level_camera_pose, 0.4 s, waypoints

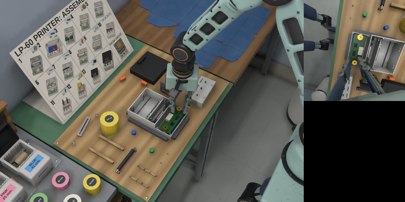R 93 1042 775, 0 100 0, -100 0 10, 26. Base. Camera 1093, 0 79 61, 100 0 0
R523761444500600500400500510026 B500500500

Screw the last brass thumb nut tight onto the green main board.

R523761444500600500401500487012
